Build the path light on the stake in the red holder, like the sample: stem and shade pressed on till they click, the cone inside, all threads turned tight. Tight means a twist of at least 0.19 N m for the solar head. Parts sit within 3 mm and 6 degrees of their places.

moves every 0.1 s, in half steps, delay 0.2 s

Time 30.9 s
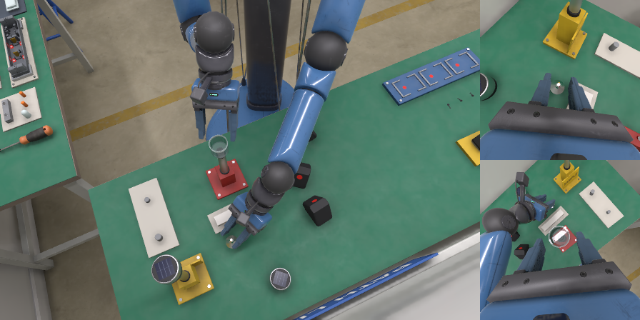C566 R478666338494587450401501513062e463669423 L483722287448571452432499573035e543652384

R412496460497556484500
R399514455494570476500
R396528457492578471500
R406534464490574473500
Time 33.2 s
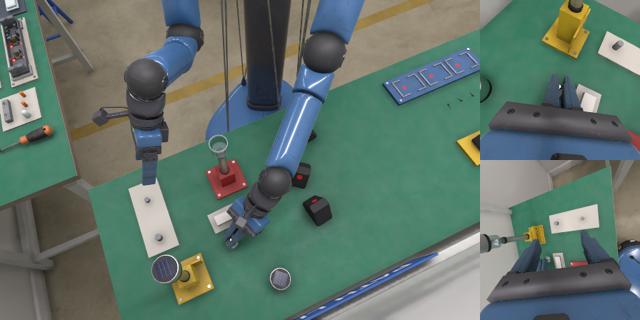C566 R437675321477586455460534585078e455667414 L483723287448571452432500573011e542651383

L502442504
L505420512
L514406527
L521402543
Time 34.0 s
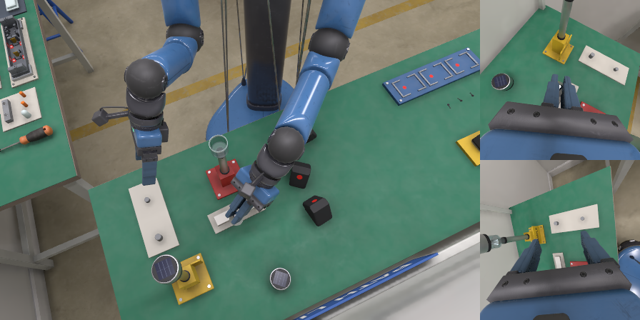C566 R437675321477586455460534585078e455667414 L489689300448571452432500573011e550663401

L524410590500508500500
L520416593500510500500
L508426597500512500500
L496438596502514500500
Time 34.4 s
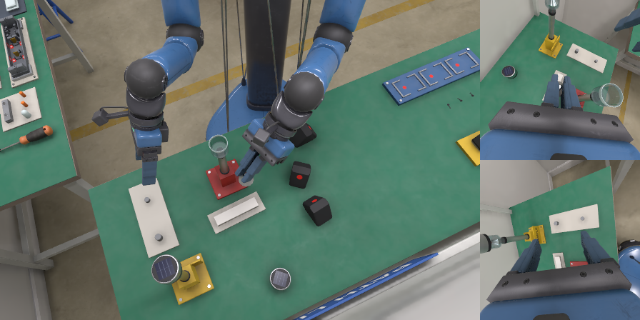C566 R437675321477586455460534585078e455667414 L495668320446570454435501576011e554667410

L483460585502516500500
L472480568500516500500
L473492544500514500500
L480498525502510500500
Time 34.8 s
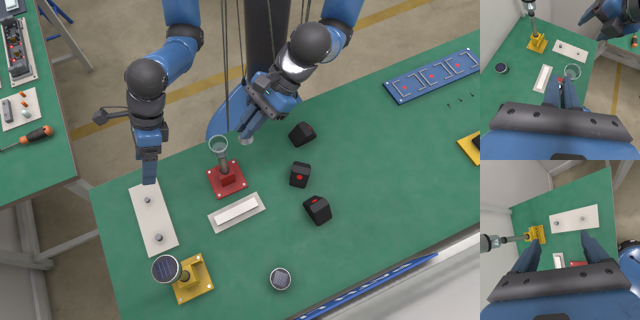C566 R437675321477586455460534585078e455667414 L492659338442571460444501583011e555668416

L489500511
L498500504
hold
hold
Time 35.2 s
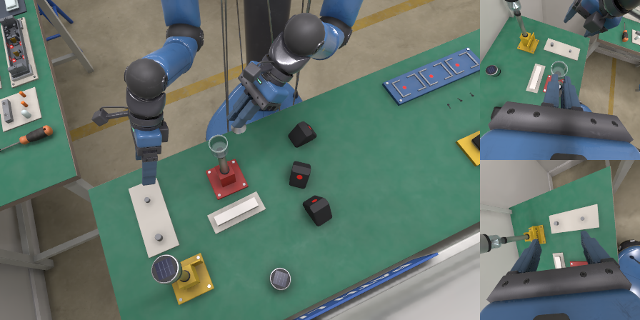C566 R437675321477586455460534585078e455667414 L490658342440571463447500585011e555669417

hold
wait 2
L485498491
L469496480
L454496469
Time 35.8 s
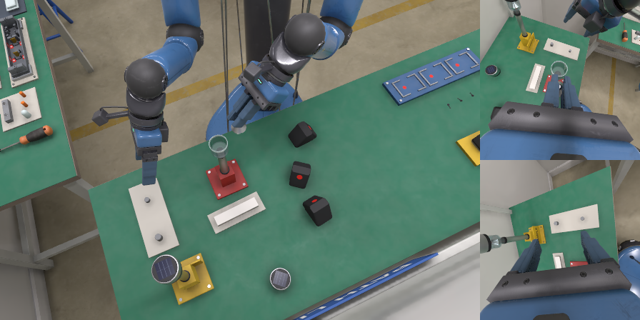C566 R437675321477586455460534585078e455667414 L490659342440571463447500585011e554668416

L444502464
L460510473
L481518489
L494522498
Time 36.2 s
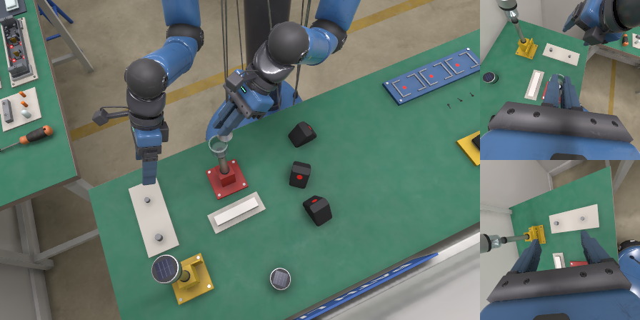C566 R437675321477586455460534585078e455667414 L479659335440571463448500585011e548666410

L500522500
L502524500
L502528500
L500528500
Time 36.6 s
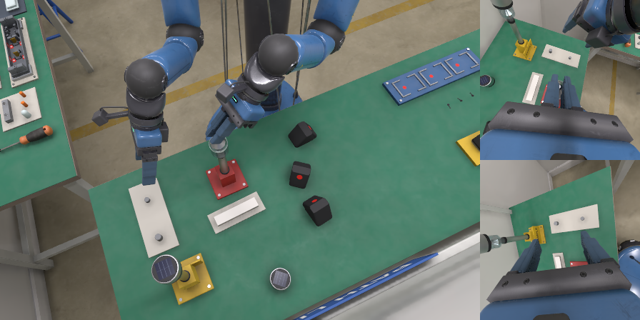C566 R437675321477586455460534585078e455667414 L478664334440571463448500585011e550666412

L500522500
L500512502
L500504502
hold
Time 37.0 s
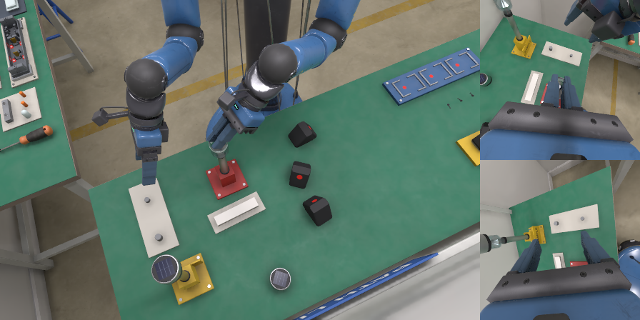C566 R437675321477586455460534585078e455667414 L478669334440571463448500585011e551667414

hold
L500498500498500500503
hold
hold
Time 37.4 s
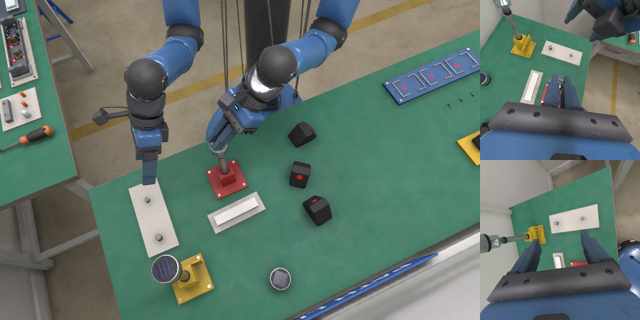C566 R437675321477586455460534585078e455667414 L478669334440571463448500585011e551667414

L500486500
L500472500
L500462500
L504456498502498498500
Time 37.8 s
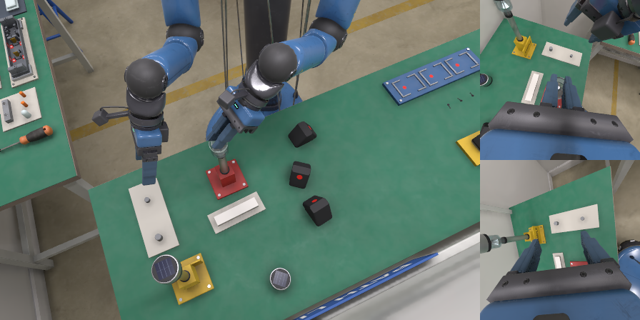C566 R437675321477586455460534585078e455667414 L478666334440570462448501585014e550667413

L523456483507494490500
L542466469513490483540
L548484465517488477540
L548500467518486475540
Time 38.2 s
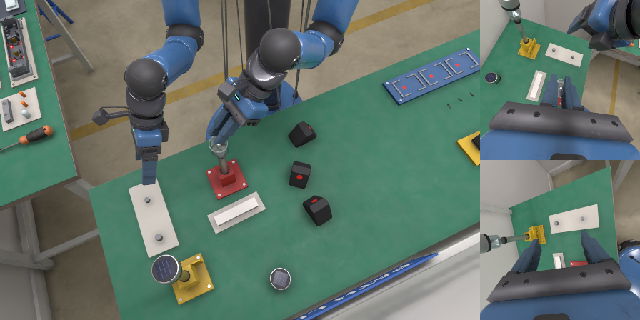C566 R437675321477586455460534585078e455667414 L483657330447576464444500583014e546663404

L538502474513490481540
L523500485507494490540
L510500495502496496530
hold
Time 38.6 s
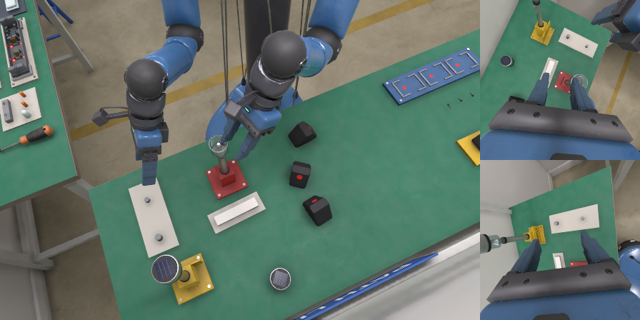C566 R437675320477586455460534585078e455667414 L491657324460586468438500578057e543659396

hold
L500500500
hold
B501500506
B502500517
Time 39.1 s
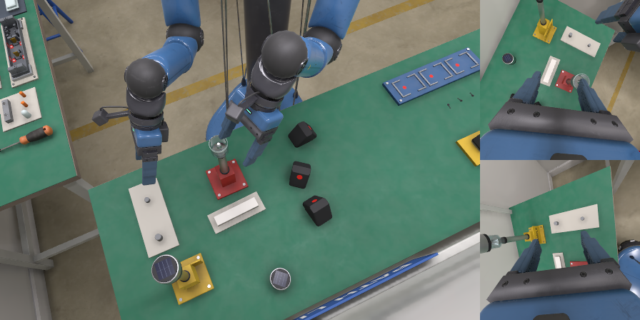C566 R437675321477586455460534585078e455667414 L491658324461586468437500578072e543659396

B504500529
B506501540
B508501550
B509501558
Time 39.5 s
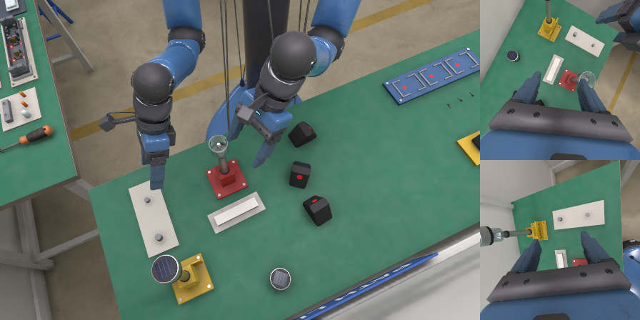C566 R446675315480586453455534582078e459667408 L500657322463586465432501573072e548659397

B509501565
B510501571
B510501574
B511502575
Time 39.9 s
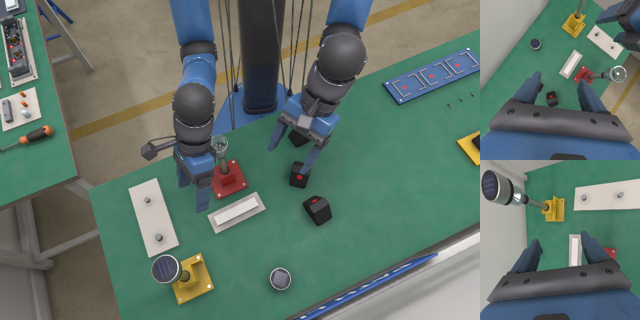C566 R474675301489586451440534572078e471667394 L526658318470586459420500559072e560659401

B510502574
B510501572
B509501567
B509501561
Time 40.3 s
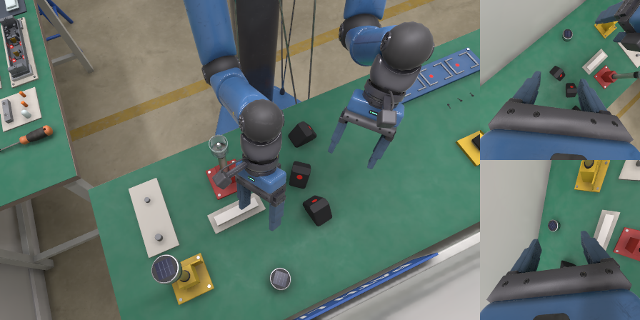C566 R513675292501586450425534557078e487667382 L559658320480586454408500539072e573659409

B508501553
B506500543
B504500532
B503500521
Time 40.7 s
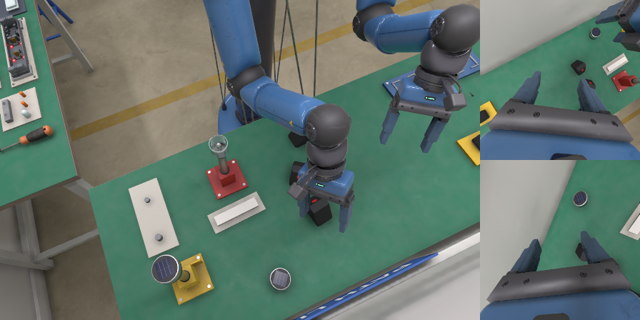C566 R543675291510586451416534542078e501667375 L584658327489586451402500522072e580659417

B502500510
hold
hold
hold
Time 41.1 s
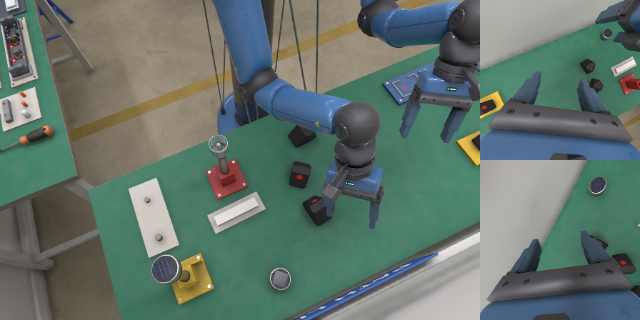C566 R552675291513586451414534537078e504667374 L591658330492586450401500517072e582659418

hold
hold
R490512493500502500500
R477528483502506500500
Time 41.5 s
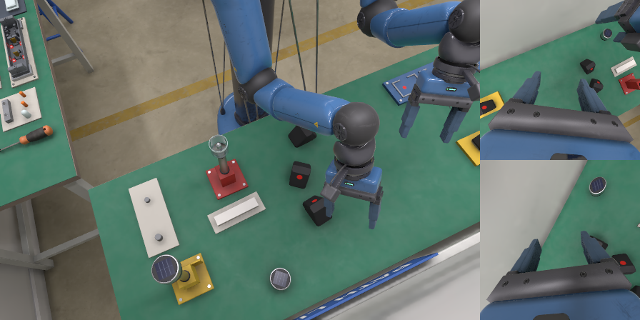C566 R552675291513586451414534537078e504667374 L590658330492586450401500517072e582659418

R456550467506512498500
R439572456512516495500
R425586449522520493500
R417592449530522496500
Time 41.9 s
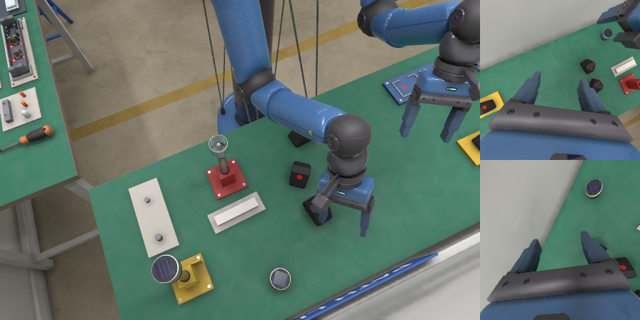C566 R545684286510588454417533544078e500667374 L590658330492586450401500517072e582659418

R415592451530522498500
R419586455526520500500
R430572460516516499500
R448556463508514501500
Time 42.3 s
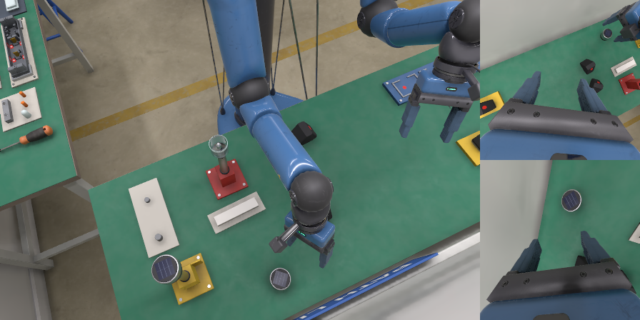C566 R527704275507596472427524564078e497665364 L590658330492586450401500517072e582659418

R468536472
R481518481500504502500
R493506492
hold
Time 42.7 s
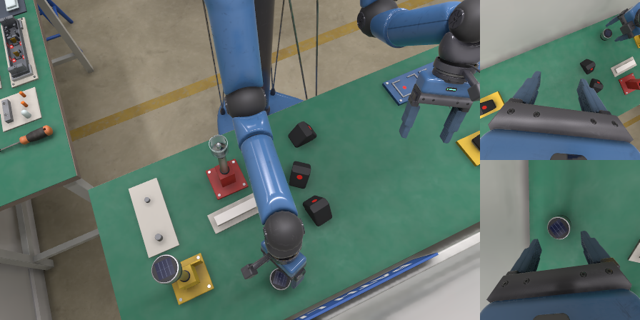C566 R516716268505597478432519571078e496662358 L590658330492586450401500517072e582659418

R500498500500500500500
hold
R500500500
hold
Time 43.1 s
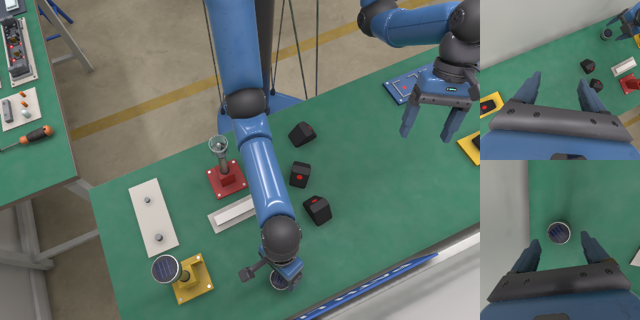C566 R516716267505597478433519572078e496662357 L590658330492586450401500517072e582659418

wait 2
R502508496506500500500
R503516492516500503500
R503524490526500506500
R505532490532500508500
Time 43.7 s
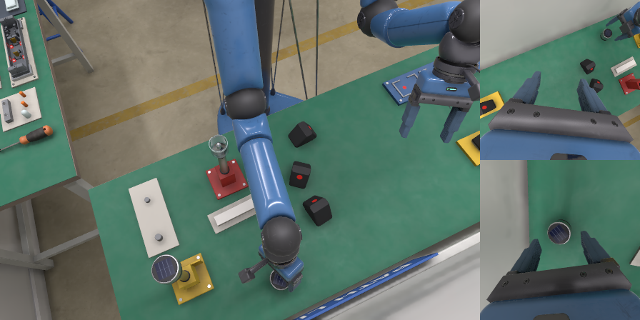C566 R516718266504598482433516572078e497660353 L590658330492586450401500517072e582659418

R502538494524500506500
R500542498
R500536502
R500522502
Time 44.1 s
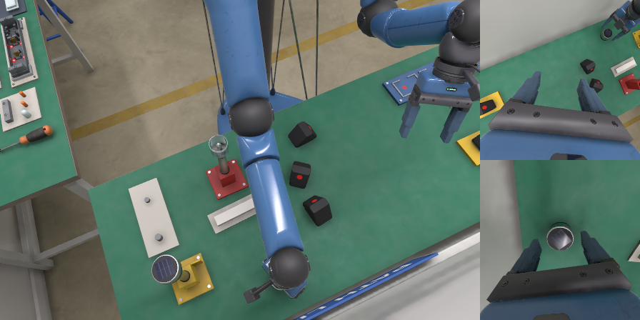C566 R517726264500600500432500574078e500652341 L591658330492586450401500517072e582659418

hold
R500502500
hold
hold
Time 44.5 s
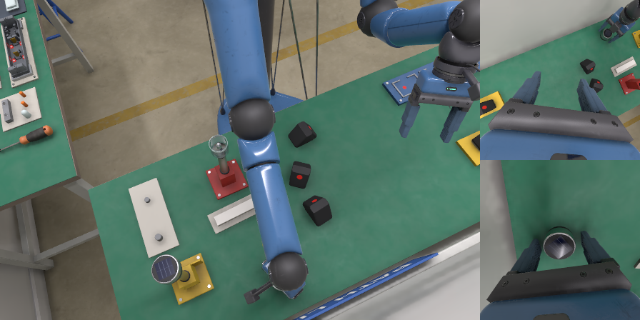C566 R517730264500600500432500574078e500651340 L590658330492586450401500517072e582659418

hold
hold
R498498500
R498500498500500500470
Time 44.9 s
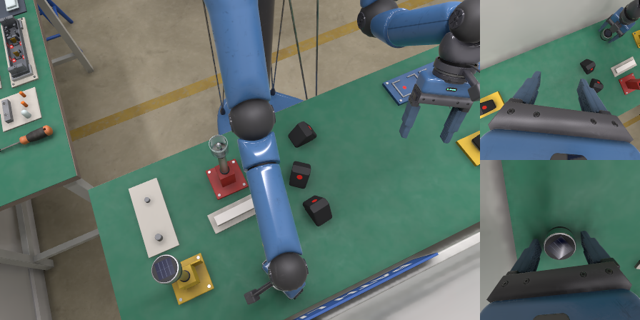C566 R517730264500600500432500574078e500651340 L590658330492586450401500517072e582659418

hold
hold
hold
R500498500
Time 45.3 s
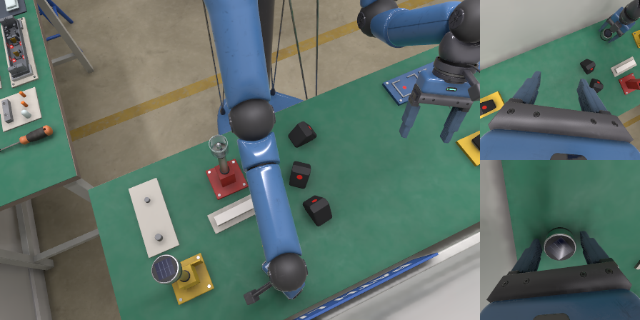C566 R516730264500600500432500574061e500651340 L590658330492586450401500517072e582659418

hold
R500496500
R500484500500500500494
R500470500
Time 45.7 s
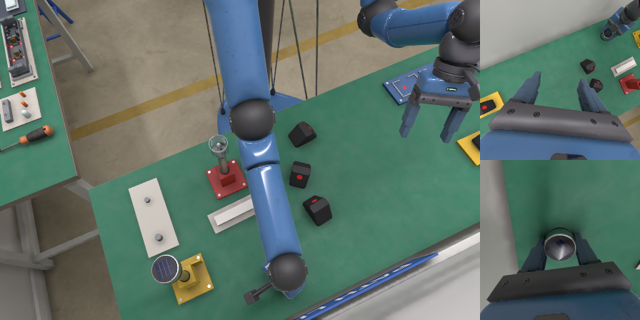C566 R516730264500600500432500574054e500651340 L590658330492586450401500517072e582659418

R504450504498498500500
R511436511496494500500
R535430522486480499500
R560428534476464500500
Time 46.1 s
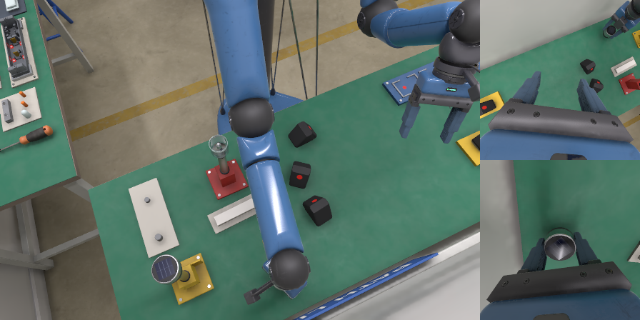C566 R518720265500600498431502572054e500654344 L590658330492586450401500517072e582659418

R578424539462448502500
R588420538454432505500
R590414532451424511500
R587408524453424517500
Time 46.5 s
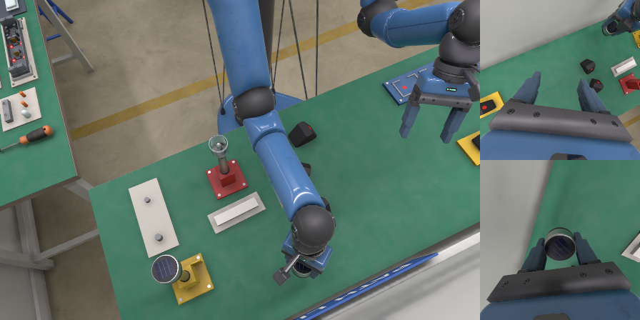C566 R534703272504596472409515538054e502663361 L590658330492586450401500517072e582659418

R577412521465434520500
R567420518477446521500
R553434519489462517500
R543450523499476512500
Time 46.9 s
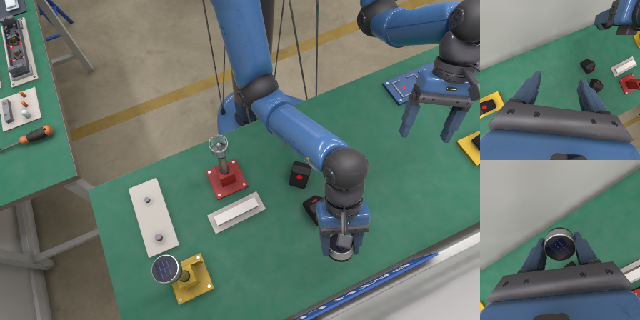C566 R551683277512586450401505485054e505665368 L590658330492586450401500517072e582659418

R529468520502486506500
R517482513502492502500
R508492506
R502496502500500500500
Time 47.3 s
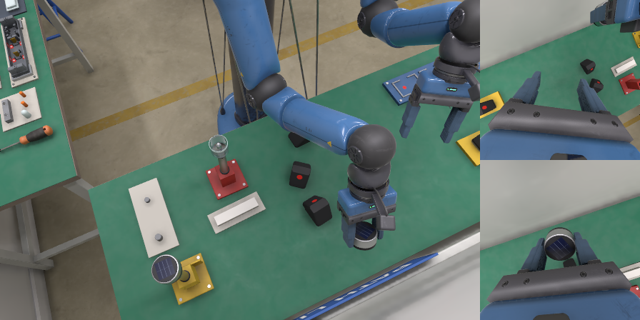C566 R558675281513587452404499472054e509663366 L591658330492586450401500517072e582659418

R500500502
hold
hold
hold
B498499498
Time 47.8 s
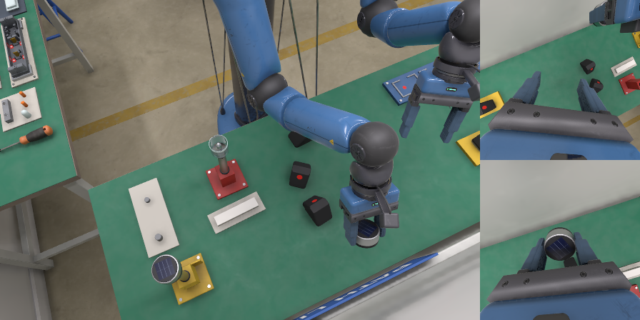C566 R558675282513587452404499472054e509663366 L590658330492586450401500517072e582659418

B493496494
R498498500 B485493487
B477489480
B470485474
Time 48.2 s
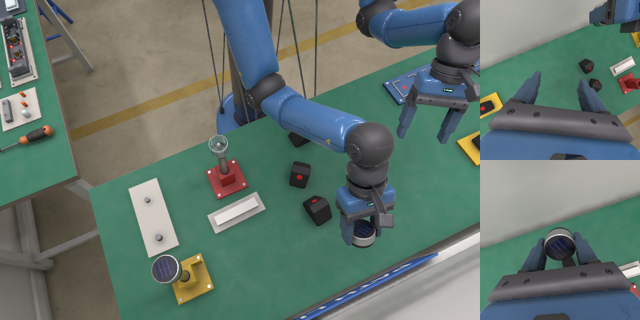C566 R552676282511587452403498474054e505663368 L586658330490586451402500519072e578659419

B464482469
B458480464
B453479459
B450477456
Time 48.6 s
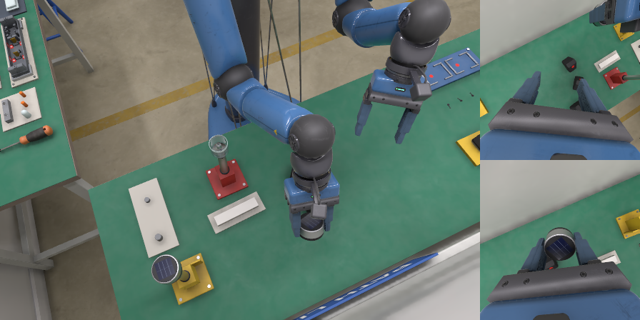C566 R520675288507587451401499484054e482663377 L558658332486586452404500528072e560659421

B448476455
B447476454
B447476453
B449476454
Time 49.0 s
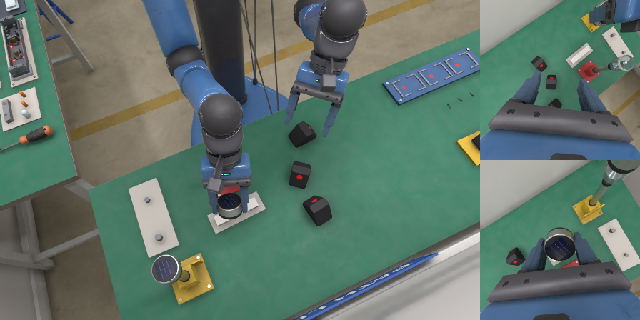C566 R476675301500587450400499498054e450663395 L519658340480586454409500541072e534659427

B451477457
B454479460
B458481464
B464483468
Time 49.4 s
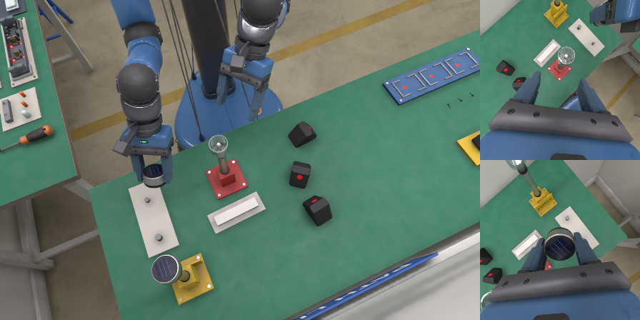C566 R435675320493587451401499511054e422663416 L483658352474586457415501553072e510659437

B471486474
B478489480
B485492486
B493496493
